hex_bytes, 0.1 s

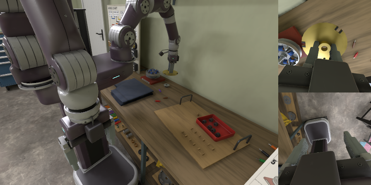R -117 319 237, 0 100 0, -72 0 -70, 94. L 242 403 1003, 0 100 -1, -1 -1 -100, 31. Base. Camera 555, 0 51 86, 100 -1 0

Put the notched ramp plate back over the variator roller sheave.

80080080080080080000074A7147FE800800800C75800800800
